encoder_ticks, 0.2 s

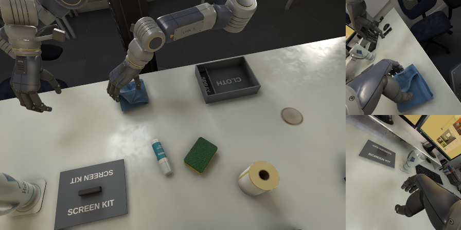R joints 98 64 -64 133 51 -106 51, 328 -402 850, 0 0 -100, 77 -63 0, 50, tips 15 14 124, 21 79 125, 4 79 125, -12 80 122, -28 82 109. L joints -1 75 -84 87 84 -59 -15, 339 -183 768, 0 0 -100, 15 99 0, 62, tips 15 -8 124, 21 -85 125, 4 -84 125, -12 -84 121, -28 -87 109. Torso joints 400. Camera 798 -208 1296, -47 20 -86, 46 89 -5
3168,2781,1319,3565,2633,842,2628,50,15,14,124,21,79,125,4,79,125,-12,80,122,-28,82,109,2042,2907,1096,3042,3002,1374,1883,62,15,-8,124,21,-85,125,4,-84,125,-12,-84,121,-28,-87,109,400

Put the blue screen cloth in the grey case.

3169,2780,1318,3565,2632,843,2628,49,15,15,125,21,80,126,4,79,125,-12,80,122,-28,81,110,2029,2939,1114,3039,3024,1355,1896,60,15,-10,124,21,-84,126,4,-84,125,-12,-84,121,-28,-87,109,400
